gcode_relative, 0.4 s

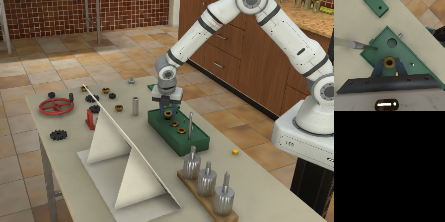R 289 -500 78, -28 -13 -95, -45 89 1, 34. Base. Camera 1324 315 776, -69 -55 -47, -64 77 4

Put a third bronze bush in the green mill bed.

G91 G1 X0.0 Y0.1 Z-5.0 A0.0 B0.0 C0.0 S0.2
